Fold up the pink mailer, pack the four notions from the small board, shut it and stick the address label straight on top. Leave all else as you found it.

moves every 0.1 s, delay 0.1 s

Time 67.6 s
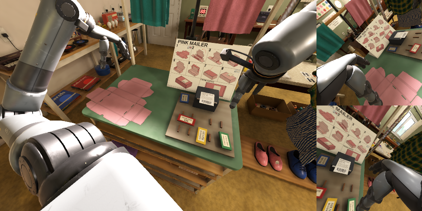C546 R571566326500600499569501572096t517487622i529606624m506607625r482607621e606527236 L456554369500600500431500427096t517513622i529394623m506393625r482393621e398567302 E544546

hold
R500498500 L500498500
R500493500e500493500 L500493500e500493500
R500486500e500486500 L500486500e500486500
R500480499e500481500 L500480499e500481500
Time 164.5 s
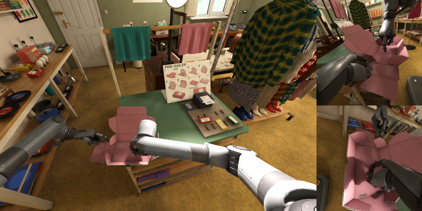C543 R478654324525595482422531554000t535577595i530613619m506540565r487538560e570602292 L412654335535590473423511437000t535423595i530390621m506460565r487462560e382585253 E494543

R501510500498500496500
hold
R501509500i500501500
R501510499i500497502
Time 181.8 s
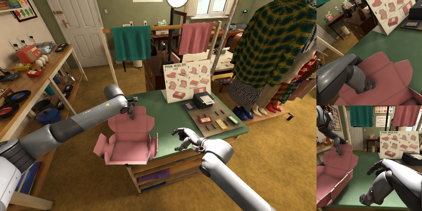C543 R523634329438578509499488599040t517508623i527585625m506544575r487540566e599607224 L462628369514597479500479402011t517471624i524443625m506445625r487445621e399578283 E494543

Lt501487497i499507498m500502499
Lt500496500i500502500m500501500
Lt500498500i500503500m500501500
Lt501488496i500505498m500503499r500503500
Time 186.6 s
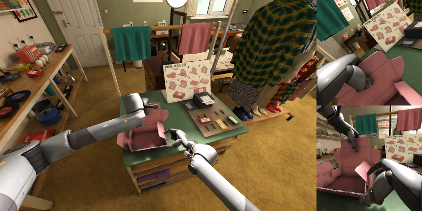C543 R513646340428568517495471596041t517506623i527585625m506544575r487540566e591614229 L484621369513598512504511401000t517463622i524448623m506451623r487453621e406584286 E494543

R489504516491495499500t500507500i499493500m500500498r500501498 L505503475507500501500
R488507511488494499500t500510500i499490500m500500497r500500497 L504503485e495504493
R489509506486492499500t501508500i500493500 L502503495
R489509504486491500500t501507500m500500497r500500497
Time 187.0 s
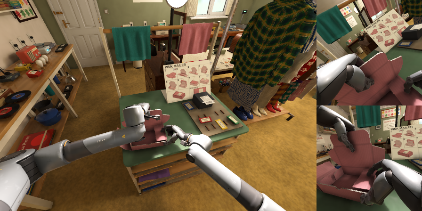C543 R508648344428569501487484598036t516509623i526579625m506544573r487540564e595612243 L485621362512597520503520402000t517463622i524449623m506451623r487453621e403587281 E494543

R490508503488491500500t501504500i500499500m500500497r500500497
R494505501492494499500t501502500i500501500m500500497e508488525
R496506499t500502500i500502500r500501499e503494511 L502502500500500500500i499514493r500506497
R496506498497499500500t500501500i500503500m500501500r500501501 L502502500
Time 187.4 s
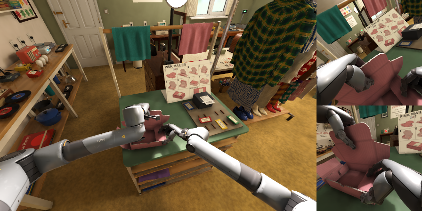C543 R506648345429569486477496597034t517509623i526577625m506544569r487540561e600606257 L485621362511597520503520402000t516463623i524449623m506451623r487453621e402586281 E494543

Rm500500502
R496506498498499499500i500503500r500500502
R496507498498501493500t500501500m500500503r500500502 L502502501497500499500
R496507498498502486500 L501502501494500499500
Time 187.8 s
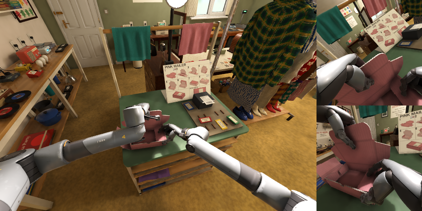C543 R506649345430570487478496597036t517509623i526579625m506543570r487541563e600606257 L485621362511597520503520402000t516463623i524449623m506451623r487453621e402587281 E494543

R496507498498503482500m500501503r500500502 L501503502493500499500
R496507499499503481500t500502500i500499500 L501502502493500499500
R496507499500502481500 L501503501493500499500
R496507499500502482500 L501503501494500498500
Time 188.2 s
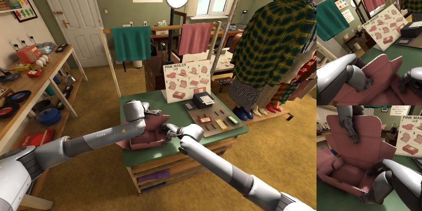C543 R506650345450586491483501598035t517509623i527579625m506543572r487541565e595610257 L485621362512599511503511401000t516463623i524449623m506451623r487453621e403585283 E494543

R496507499501503482500 L501503501496500499500
R497507499501503481500 Li499512494r500506496
R498508499501503481500m500500501
R499508500501503481500
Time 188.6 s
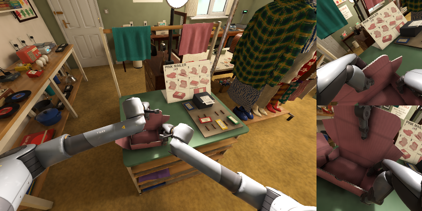C543 R505651345474596496487501599035t516510623i526579625m506544573r487541565e589612261 L485621362513599507503507400000t516464623i524450623m506451623r487453620e404585283 E494543

R499507499501503481500
R499507499501503481500i500501500
R499506500501503481500
R498505500501503481500
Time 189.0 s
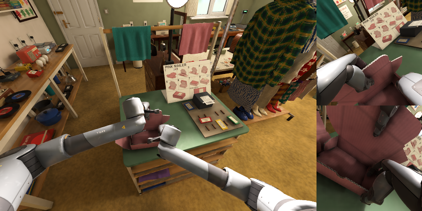C543 R505652345501600500491500600035t516510623i526579625m506544574r487541565e582614268 L485621362513599507503507400000t517464623i524449623m506451623r487453620e404585283 E494543

R498504500502503481500e481498520 L501503500
R497504500502502481500
R496504500501502481500 L501503500499500500500
R496504499501502482500
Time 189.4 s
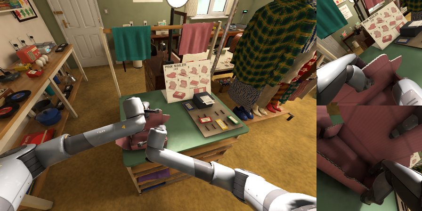C543 R505653344529596502495499600035t516510623i527580625m506544574r487541565e574613276 L485621362514599507503507400000t517463623i524449623m506451623r487453620e404585283 E494543

R496504499501503482500
R497505500501503482500t500498500i500504500
R499506501501503482500
R502507501501503484500
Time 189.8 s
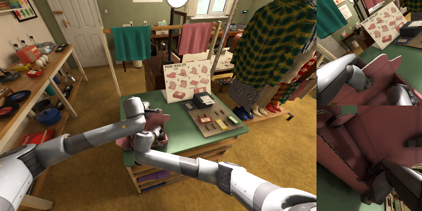C543 R504654344554584503498498600036t516510623i527580624m506544574r487541565e563612281 L486621362514599507503506400000t517463623i524449623m506451623r487454620e404585283 E494543

R509506502501503489500m500500501r500499502
R516505503500504494500t501499500i501505501 Lt504470485r500504498
R516505503499504497500i500505501
R513505503m500500501
